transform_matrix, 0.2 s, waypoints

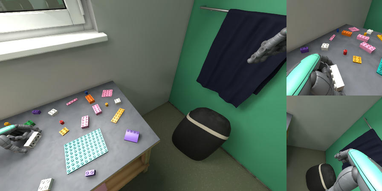R 396 -339 377, 0 0 -100, 100 0 0, 96, tips 15 -12 123, 21 106 124, 4 106 125, -13 107 122, -28 104 102. L 429 469 23, -5 -59 -80, -100 6 2, 51, tips 15 -1 125, 15 -92 125, 6 -43 74, -10 -40 66, -22 -39 60. Base. Head -4 32. Camera 184 -6 516, 71 -6 -70, -7 -100 2
right matrix: 0.001 1.000 -0.002 0.396 1.000 -0.001 0.001 -0.339 0.001 -0.002 -1.000 0.377; gripper: 0.096; thumb: 0.015 -0.012 0.123; index: 0.021 0.106 0.124; middle: 0.004 0.106 0.125; ring: -0.013 0.107 0.122; little: -0.028 0.104 0.102
left matrix: -0.039 -0.998 -0.049 0.429 -0.802 0.061 -0.594 0.469 0.596 0.017 -0.803 0.023; gripper: 0.051; thumb: 0.015 -0.001 0.125; index: 0.015 -0.092 0.125; middle: 0.006 -0.043 0.074; ring: -0.010 -0.040 0.066; little: -0.022 -0.039 0.060
base: 0.000 0.000 0.000
head: -0.071 0.557

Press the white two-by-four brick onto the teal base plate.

left matrix: -0.038 -0.998 -0.049 0.429 -0.802 0.060 -0.594 0.469 0.596 0.017 -0.803 0.022; gripper: 0.037; thumb: 0.015 -0.012 0.125; index: 0.015 -0.080 0.125; middle: 0.006 -0.044 0.074; ring: -0.010 -0.040 0.065; little: -0.021 -0.039 0.059
